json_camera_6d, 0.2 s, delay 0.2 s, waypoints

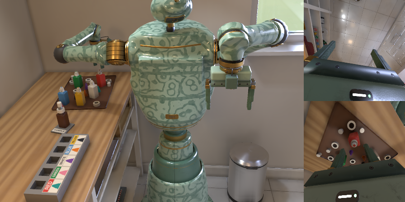R -313 -213 1902, 5 87 48, 72 31 -63, 58. L 233 12 982, 6 87 49, 99 1 -14, 110. Base. Camera 1746, -6 -87 -49
{"right": {"position": [-0.313, -0.213, 1.902], "rotation": [0.697, -0.376, 0.611, 0.716, 0.307, -0.627], "gripper": 0.058}, "left": {"position": [0.233, 0.012, 0.982], "rotation": [0.120, -0.496, 0.860, 0.991, 0.005, -0.136], "gripper": 0.110}, "base": [0.000, 0.000, 0.000]}

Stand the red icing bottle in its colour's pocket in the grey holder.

{"right": {"position": [-0.312, -0.203, 1.909], "rotation": [0.694, -0.378, 0.613, 0.718, 0.305, -0.625], "gripper": 0.058}, "left": {"position": [0.233, 0.012, 0.982], "rotation": [0.120, -0.494, 0.861, 0.991, 0.005, -0.135], "gripper": 0.110}, "base": [0.000, 0.000, 0.001]}
